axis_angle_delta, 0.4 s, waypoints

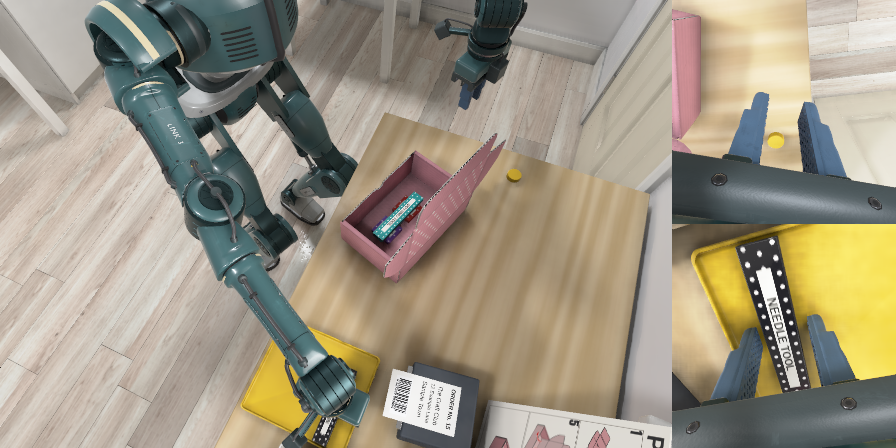R 634 -381 19, 1 0 -100, -95 -30 -1, 39. L 462 223 161, 0 0 -100, 3 100 0, 26. Base. Camera 723 -426 865, -34 32 -88, 74 67 -4

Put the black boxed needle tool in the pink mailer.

right position: 0.0 0.0 0.1; rotation: 0.56 -0.83 0.00 0.1; gripper: 0.1
left position: 0.0 0.0 0.0
base: 0.0 0.0 0.0
